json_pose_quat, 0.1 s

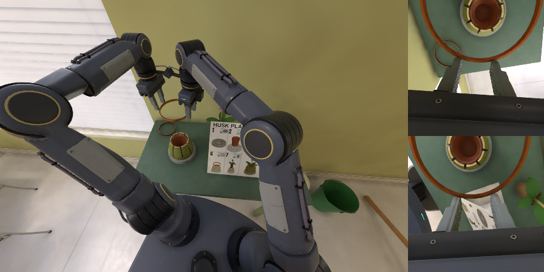R 423 228 344, 0 8 -100, 100 0 0, 41. L 420 379 344, 0 -7 -100, -100 -2 0, 40. Base. Camera 43 27 736, 57 21 -80, 35 -94 0
{"right": {"position": [0.423, 0.228, 0.344], "rotation": [0.028, -0.706, -0.707, -0.026], "gripper": 0.041}, "left": {"position": [0.420, 0.379, 0.344], "rotation": [0.024, 0.713, -0.701, 0.025], "gripper": 0.040}, "base": [0.000, 0.000, 0.000]}

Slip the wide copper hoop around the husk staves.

{"right": {"position": [0.421, 0.235, 0.344], "rotation": [0.033, -0.703, -0.710, -0.031], "gripper": 0.040}, "left": {"position": [0.420, 0.377, 0.344], "rotation": [0.030, 0.710, -0.703, 0.031]}}
